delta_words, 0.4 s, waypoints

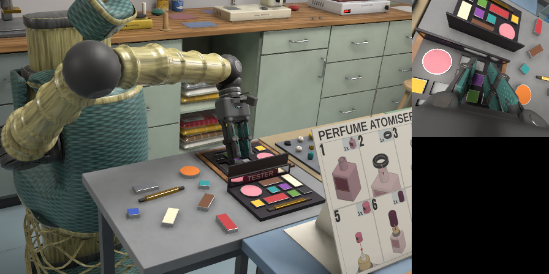R 120 594 1206, 19 83 -53, -87 -10 -48, 25. Camera 641, 2 42 91, 100 -5 0

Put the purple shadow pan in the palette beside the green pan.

R down 6 near 1 tipaway 6 tipright 2 close 2
